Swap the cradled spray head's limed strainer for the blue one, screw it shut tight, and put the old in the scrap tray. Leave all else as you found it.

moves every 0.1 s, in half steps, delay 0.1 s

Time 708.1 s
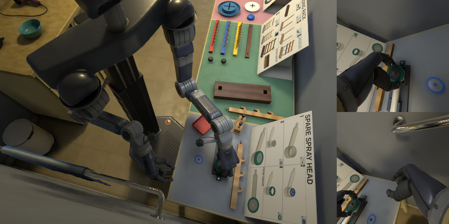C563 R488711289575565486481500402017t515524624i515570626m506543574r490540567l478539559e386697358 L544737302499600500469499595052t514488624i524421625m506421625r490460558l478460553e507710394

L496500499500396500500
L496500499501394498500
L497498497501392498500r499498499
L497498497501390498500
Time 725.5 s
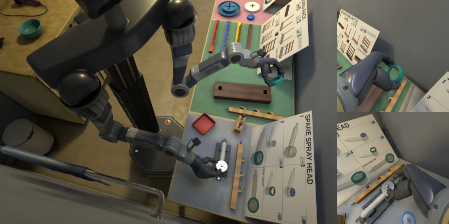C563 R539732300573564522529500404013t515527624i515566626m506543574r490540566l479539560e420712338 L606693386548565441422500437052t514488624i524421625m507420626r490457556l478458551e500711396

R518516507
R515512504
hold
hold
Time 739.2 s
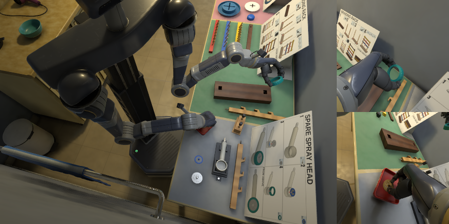C563 R529744358500600500581500559006t515531624i515562625m507543568r490541560l478541554e435711335 L606693386548565441422500437052t515487624i524421626m507420625r490457556l478458551e500711396

Rm499500505r500500502l501498504
R497486497m500500502r500500502
R497466495m500500502r500500502l501499503
R493454474500508500500r500500502
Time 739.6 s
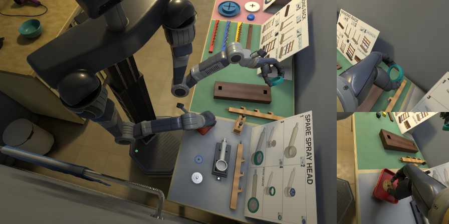C563 R529743358500600500581500559009t515530624i516564625m506543573r490540563l479539558e436711335 L606693386548565441422500437052t515487624i524421626m507420625r490457556l478458551e500711396

R486456444500524500500l500500501
R480470421500540500500r500501501
R477486408499554502500
R478496401499562502500r500500501
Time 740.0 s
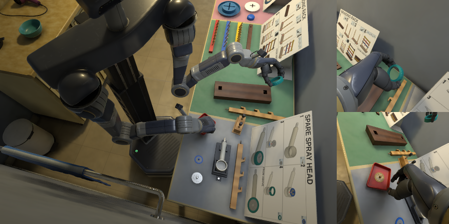C563 R526735344500600500592500539009t515530624i516564625m506543574r490540566l479539560e433712335 L606693386548565441422500437052t515487624i524421626m507420625r490457556l478458551e500711396

R478500401500564500500
R478502404500560500500
R479504410497556500500
R482506425497544500500
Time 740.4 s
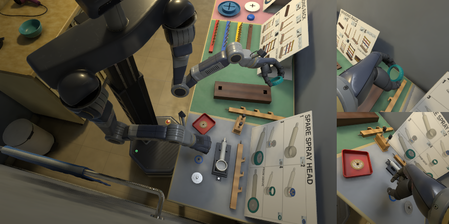C563 R522735323500600501600500493009t515530624i516564625m506543574r490540566l479539560e426712336 L606693386548565441422500437052t515487624i524421626m507420625r490457556l478458551e500711396

R486512444500528500500
R491512467500514500500
R496506486
hold
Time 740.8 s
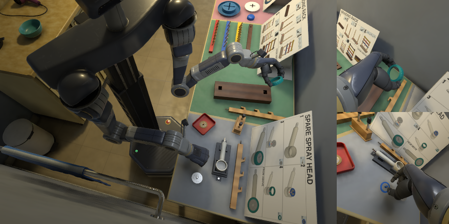C563 R519737312500600501597500475009t515530624i516564625m506543574r490540566l479539560e424712337 L606693386548565441422500437052t515487624i524421626m507420625r490457556l478458551e500711396

hold
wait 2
R499514502
R499528502
R497530503
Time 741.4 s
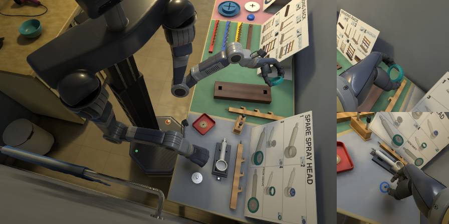C563 R520738312500600500597500475009t515530624i516564625m506543574r490540566l479539560e423712337 L606693386548565441422500437052t515487624i524421626m507420625r490457556l478458551e500711396

R499524502
R497520500
R497516500
R499508502
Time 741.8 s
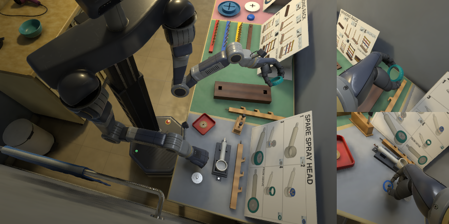C563 R520744312500600500597500475009t515530624i516564625m506543574r490540566l479539560e422712338 L606693386548565441422500437052t515487624i524421626m507420625r490457556l478458551e500711396

hold
R497500500
hold
Rt500503500i499497500
Rt500504500i500497500
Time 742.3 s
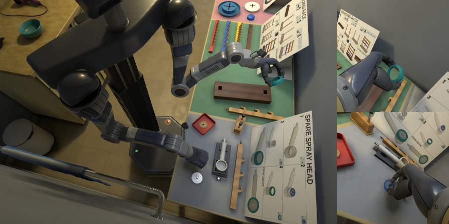C563 R520745312500600500597500475009t515530624i516564625m506543574r490540566l479539560e421712338 L606693386548565441422500437052t515487624i524421626m507420625r490457556l478458551e500711396

Ri500496500
Rt500503500i500496500
Rt500503500i500496500
Rt500503500i500496500
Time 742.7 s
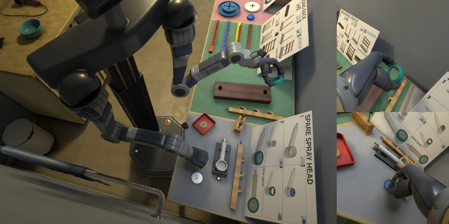C563 R519745312500600500597500475003t515533624i516561625m506543574r490540566l479539560e421712338 L606693386548565441422500437052t515487624i524421626m507420625r490457556l478458551e500711396

Rt500503500i500496500
Rt500503500i500496500
Rt500501500i500499500
Rt501503499i501496499r500500499
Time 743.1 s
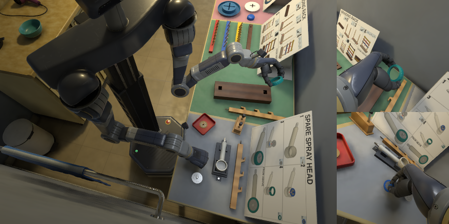C563 R520745312500600500597500475000t515536624i516557626m506543574r490540566l479539560e421712338 L606693386548565441422500437052t515487624i524421626m507420625r490457556l478458551e500711396

Rt501507498i502492497m500500497r500500497l500500498
Rt501511497i502489496l501500497
R499496502m500500497r500500497
R499482502t501511496i501490496m500500497r500500497l501501497
R500462500t501509497i501491497m500500497r500500497
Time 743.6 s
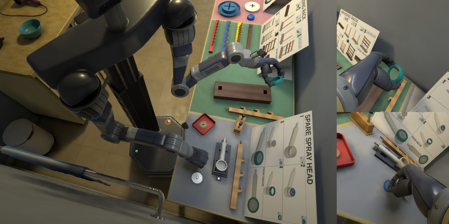C563 R519745312500600500597500475000t515537624i517555625m506543572r490540564l479539557e421712338 L606693386548565441422500437052t515487624i524421626m507420625r490457556l478458551e500711396

R508446496t501505498i501495498m500500497r500500497l500500498
R520438491t501504499i501496499m500500497r500501497l500500498
R547446481500502500500r500501498l500501498
R573460472l500501499
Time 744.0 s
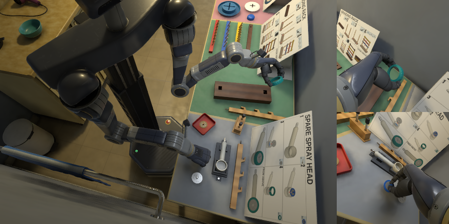C563 R522735311500600500597500475000t515537624i517556625m506544568r491540560l479540554e427712336 L606693386548565441422500437052t515487624i524421626m507420625r490457556l478458551e500711396

R585480466500504500500r499501500e594484484
R579498467t501505498e580482488
R560508477t501507498i501493498
R540510483t501508498m500501498r500501499l500500499
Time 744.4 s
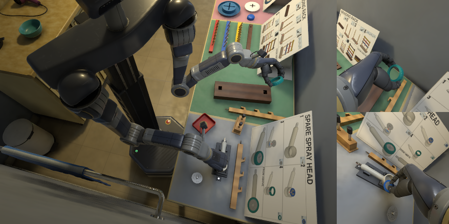C563 R539730305499600501596501473000t515537624i517556626m506544567r490541559l479541553e446709332 L607693386548565441422500437052t515487624i524421626m507420625r490457556l478458551e500711396

R516506493t501508498i501491497r500501498l500501498
Rt501507498i501492497m500501498
R497500500t501506498i501493497m500500498r500501498
Rt501504499i501496499m500499500r500501500
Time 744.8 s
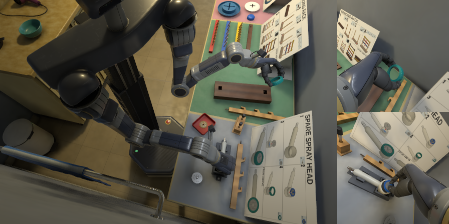C563 R545731302500600500596500473000t515537624i516555626m506545565r490542557l478541552e451708331 L606693386548565441422500437052t515487624i524421626m507420625r490457556l478458551e500711396

R497502500i500496499m500499501r500500501l501499501
R499508502m500500502r500499502l501499502
R499516502i500495498m500500502
R499520502 Lt503482498
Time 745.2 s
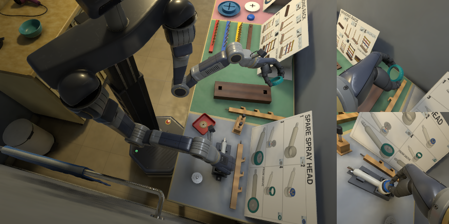C563 R545732302500600500596500473000t515537624i516556626m506544565r490542558l479541552e450708331 L606693386548565441422500437052t515487624i524421626m507420625r490457556l478458551e500711396

R497518500
R497516500
R497516500
R497518500 Lt500481497m500508498
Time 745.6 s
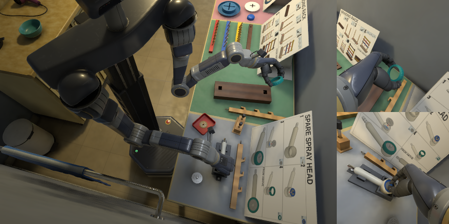C563 R545737302500600500596500473000t515537624i516556625m506544566r490542559l479541553e449708331 L606693386548565441422500437052t517488624i524421626m507420625r490457556l478458551e500711396

R497516500
R497508500
hold
hold
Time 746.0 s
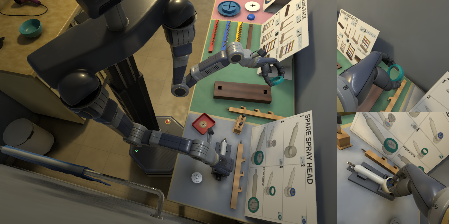C563 R545740302500600500596500473000t515537624i516556625m506544566r490542559l479541553e448708332 L606693386548565441422500437052t516487624i524421626m507420625r490457556l478458551e500711396

Rt500503499i500498499
Rt500499500i500501500
Rt500498500i500502500
Rt500497500i499503500
Rt500496500i499504500
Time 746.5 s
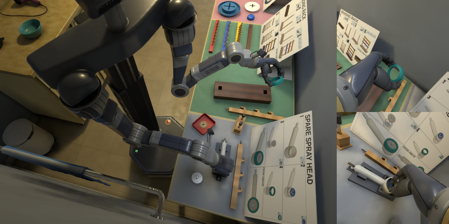C563 R545740302500600500596500473000t515536624i516556625m506544567r490542559l479541553e448708332 L606693386548565441422500437052t516487624i524421626m507420625r490457556l478458551e500711396

R499502502t500496500
Rt500495501i499505501
Rt500495501i499506501
Rt500494501i499507501
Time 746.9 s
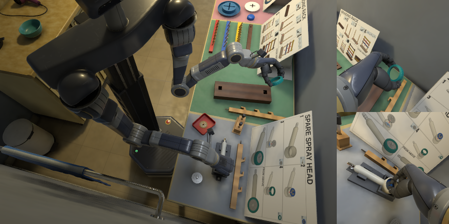C563 R545739302500600500596500472000t515535624i516556624m506544567r490542559l479541553e448708332 L606693386548565441422500437052t516487624i524421626m507420625r490457556l478458551e500711396

R497502500i499507501
R497500500t501494501i499508502
R497496500t501493501i499509502 Lt500482497
R499494502t501492502
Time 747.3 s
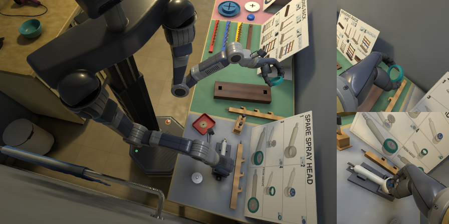C563 R545739302500600500596500473001t515535623i516557624m506544567r490542559l479541553e448708332 L606693386548565441422500437052t516487624i524421626m507420625r490457556l478458551e500711396

R499494502t500492502i498509502
hold
hold
R497498500t500493501i499508501
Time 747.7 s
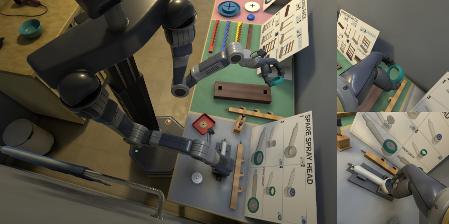C563 R545738302500600500596500473004t516533624i516559625m506544567r490542559l479541553e449708332 L606693386548565441422500437052t515487624i524421626m507420625r490457556l478458551e500711396

hold
Ri499508501
Rt499499500i499502500m500499508r500499507l500498506
R497496500t500505499i501496499m500499506r500499506l500499505
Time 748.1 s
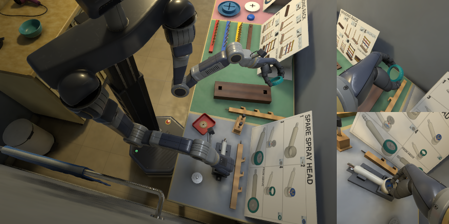C563 R545738302500600500596500473005t516533624i516560625m506544567r490541559l479541553e449708332 L606693386548565441422500437052t515487624i524421626m507420625r490457556l478458551e500711396

R497490500t500510498i501492498m500500502r500500502l500500502
R499480502t501511497i502490497m500500497r500500497l501501497
R499472502r500500497l501501497
R499470502t499494502i499506503m500500504r500499504l500499503
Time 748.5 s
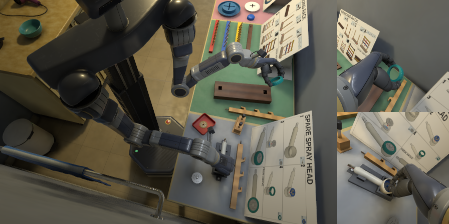C563 R545735302500600500596500473000t516541622i517553623m507543570r490541562l479540556e449708331 L606693386548565441422500437052t515487624i524421626m507420625r490457556l478458551e500711396

R498478499t500496502i499505502r500500504
Rt500501500i499500500m500501502r500500502l500500502
R497498500t500497501i500501501m500501501r500500501l500500501
Rt499496501i499503501
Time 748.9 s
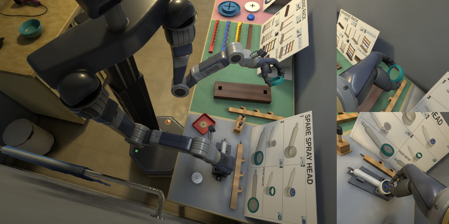C563 R545732302500600500596500473000t516539623i516556624m507544573r490540565l479539559e451708331 L606693386548565441422500437052t515487624i524421626m507420625r490457556l478458551e500711396

R491498498503506497500t499488501i499511501
R479498493508514491500
R465498486514526483500
R452496483519536477500
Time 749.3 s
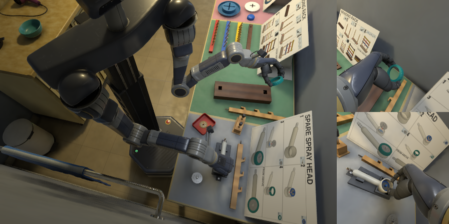C563 R543732302503600503595498468010t515530624i515564625m507544574r490540566l479539559e448708332 L606693386548565441422500437052t515487624i524421626m507420625r490457556l478458551e500711396

R444496480523542472500
R440496479524546471500
R437498479525548469500
R438498480525548469500
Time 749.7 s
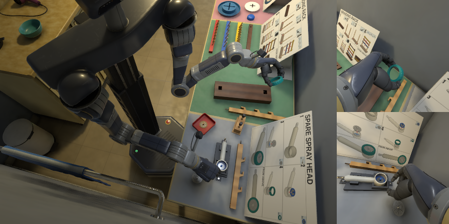C563 R531731297529594515575487435013t515527624i515567625m507544574r490540566l479539559e432712336 L606693386548565441422500437052t515487624i524421626m507420625r490457556l478458551e500711396

R438502480526548472500
R442504483526546472500
R447512485523540472500
R453522487519536477500
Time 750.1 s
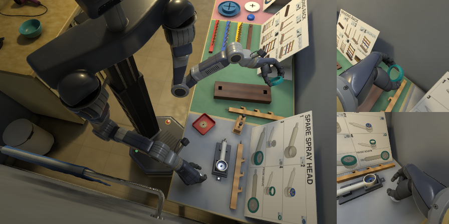C563 R519731293555581518545489412013t515527624i515567625m507544574r490540566l479539559e412710341 L606693386548565441422500437052t515487624i524421626m507420625r490457556l478458551e500711396

R456530487518536478500
R458534488518536478500
R462532492517530480500
R471524494513522485500
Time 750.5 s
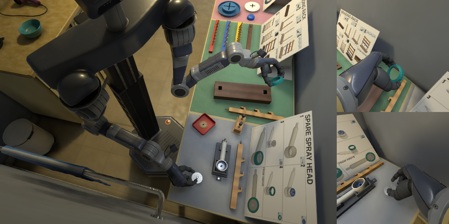C563 R511737290572569511519496402013t515527624i515567625m507544574r490540566l479539559e400707347 L606693386548565441422500437052t515487624i524421626m507420625r490457556l478458551e500711396

R483514496508514491500
R493504499
hold
hold
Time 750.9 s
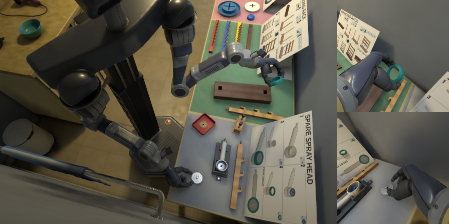C563 R508739289576564508510500401013t515527624i515567625m507544574r490540566l479539559e398705352 L606693386548565441422500437052t515487624i524421626m507420625r490457556l478458551e500711396

R499500502
R506506502
R514514501
R519516502
R519516502
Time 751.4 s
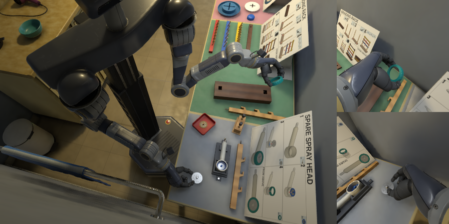C563 R510741290576564508510500401013t515527624i515567625m507544574r490540566l479539559e400706351 L606693386548565441422500437052t515487624i524421626m507420625r490457556l478458551e500711396

R517516504
R513514503
R509508502
hold
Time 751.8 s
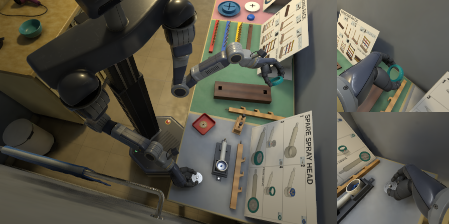C563 R514745290576564508510500401013t515527624i515567625m507544574r490540566l479539559e403707350 L606693386548565441422500437052t515487624i524421626m507420625r490457556l478458551e500711396

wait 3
Rt500504500i500497500
Rt499505500i500495500
Rt499505500
Rt499504500i500495500
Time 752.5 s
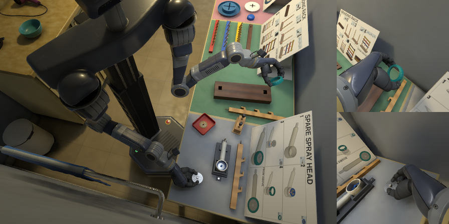C563 R514745290576564508510500401010t516529624i515565625m507544574r490540566l479539559e404707350 L606693386548565441422500437052t515487624i524421626m507420625r490457556l478458551e500711396

Rt499504500i500495500
Rt499504500i500495500
Rt499505500i501495500
Rt499505500i500499500
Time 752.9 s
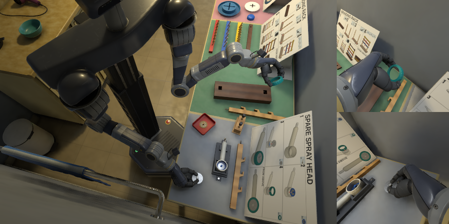C563 R514745290576564508510500401003t516534625i516560626m507544574r490540566l479539559e404707350 L606693386548565441422500437052t515487624i524421626m507420625r490457556l478458551e500711396

Rt499505500
Rt499503498i501495498
Rt500506497i502489497m500499498r500501498l500500498
Rt500508497i502487496m500500497r500500497l501500497
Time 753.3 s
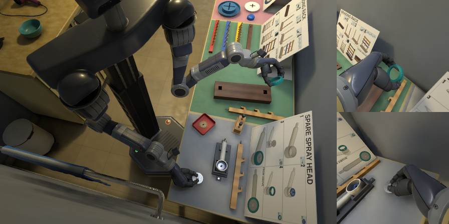C563 R514745290576564508510500401000t516537625i516559626m507544574r490540566l479539559e404707350 L606693386548565441422500437052t515487624i524421626m507420625r490457556l478458551e500711396

Rt499506498i501492498
Rt499505498i500495498m500500497r500500497l501501497
Rm500500497r500500497
Ri501495498m500500497
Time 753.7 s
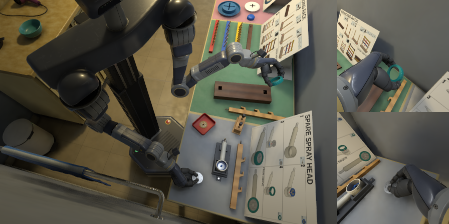C563 R514745290576564508510500401000t516536624i516557626m507544570r490540562l479539556e404707350 L606693386548565441422500437052t515487624i524421626m507420625r490457556l478458551e500711396

Rt500505499m500500497r500501498l500501499
hold
R499498502
R499484502
R500464503
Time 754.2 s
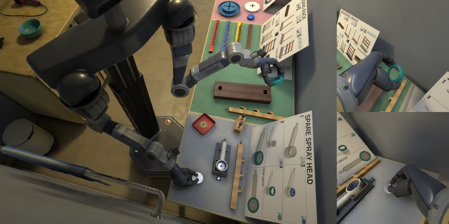C563 R514745290576564508510500401000t516536624i516557625m507544567r491541560l479541554e404707350 L606693386548565441422500437052t515487624i524421626m507420625r490457556l478458551e500711396

R512444507
R527434512
R544444519500494500500
R558464524500488500500 Lt502482498i498510499
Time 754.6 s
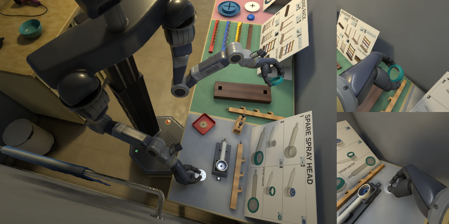C563 R519733292576564508511500401000t516536624i516557625m507544567r491541560l479541554e405708349 L606693386548565441422500437052t515487624i524421626m507420625r490457556l478458551e500711396

R568482528500486500500
R571492530500484500500
R570498529500484500500
R565500528501484498500t501507498i501494498
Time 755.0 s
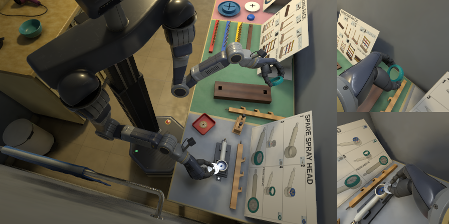C563 R534730298575564517522500402000t516536624i516557625m507544567r491541560l479541554e415711342 L606693386548565441422500437052t516488624i523421626m506420625r490457556l478458551e500711396

R546506520500488500500t501508498i501493498m500500499r499501499l500500499
R527512512500494500500t501509497i501492497m500501498r499501498l500500498
R511510506t501508498i501493498m500500497
Rt501505499i501495499m500500498
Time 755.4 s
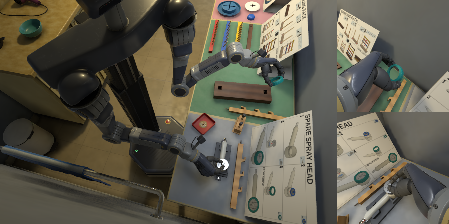C563 R543732302573564522529500404000t516537624i516557625m507545566r490542559l478541553e423712337 L606693386548565441422500437052t516488624i523421626m506420625r490457556l478458551e500711396

Rm500499500
Rm500500502r500500501l500500501
R497500500
R496504499
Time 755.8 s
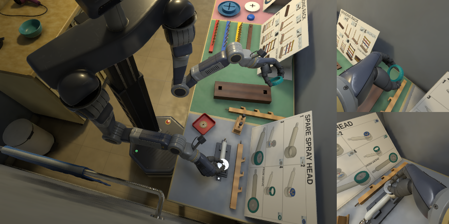C563 R543732302573564522529500404000t516536625i516557626m507544565r490542558l478541552e423712337 L606693386548565441422500437052t516488624i523421626m506420625r490457556l478458551e500711396

R494508501
R494510501 Lt500481498
R497508500
R497508500
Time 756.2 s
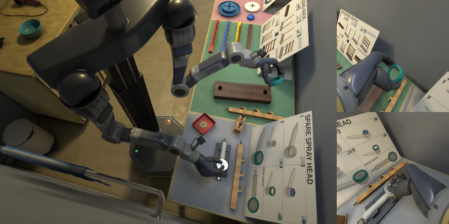C563 R543734302573564522529500404000t516536625i516557626m507544566r490542559l478541553e422712337 L606693386548565441422500437052t515488624i523421626m506420625r490457556l478458551e500711396

R497508500
hold
hold
hold
